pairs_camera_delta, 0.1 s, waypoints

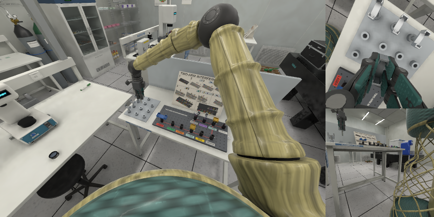R -174 -96 844, 0 70 71, 17 -70 69, 15. Base. Camera 1558, 0 -70 -71

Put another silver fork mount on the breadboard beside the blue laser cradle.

position x=+60 y=+21 z=-35 rotation rx=-0.5 ry=-12.4 rz=-12.2 grip=-15 | base forward=+0 left=+0 turn_left=+0.0
